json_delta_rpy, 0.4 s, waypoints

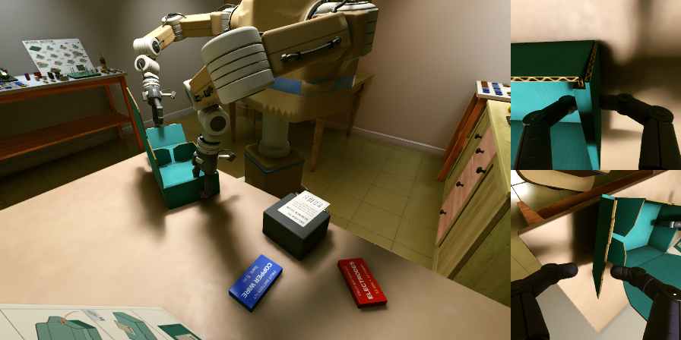R 372 -234 108, 7 59 -80, -8 81 59, 37, tips 0 -29 131, 0 25 131. L 346 119 23, 23 -8 -97, 0 100 -9, 5, tips 0 10 128, 0 -11 131. Base. Camera 485 678 465, -43 -72 -54, -87 50 2

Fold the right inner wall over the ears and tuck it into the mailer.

{"right": {"position": {"x": -0.5, "y": -13.8, "z": -47.1}, "rotation": {"roll": 17.8, "pitch": 0.2, "yaw": 2.0}, "grip": 0.27, "thumb": {"thumb_x": 0.0, "thumb_y": 3.7, "thumb_z": -1.0}, "index": {"index_x": 0.0, "index_y": 0.5, "index_z": -0.4}}, "left": {"position": {"x": 0.3, "y": 0.3, "z": -0.7}, "rotation": {"roll": -0.1, "pitch": 0.0, "yaw": 0.0}, "grip": 0.00, "thumb": {"thumb_x": 0.0, "thumb_y": -6.1, "thumb_z": -2.3}, "index": {"index_x": 0.0, "index_y": 12.2, "index_z": -8.1}}, "base": {"forward": 0.2, "left": 0.0, "turn_left": 0.0}}
